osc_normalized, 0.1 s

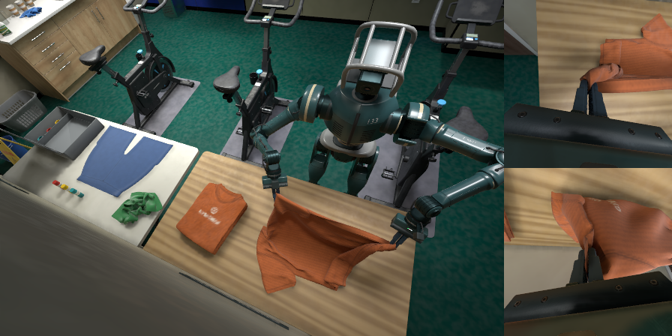R 498 -225 1054, 56 30 -77, -48 88 -1, 4. L 504 279 1053, 50 -15 -85, -24 -97 3, 5. Base. Camera 898 -26 2079, -43 -32 -85, -41 90 -13

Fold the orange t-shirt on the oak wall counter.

[-0.080, -0.001, -0.064, -0.020, 0.033, 0.014, 0.89, -0.074, 0.003, -0.067, 0.030, 0.041, -0.019, 0.94, 0.000, 0.000, 0.000]
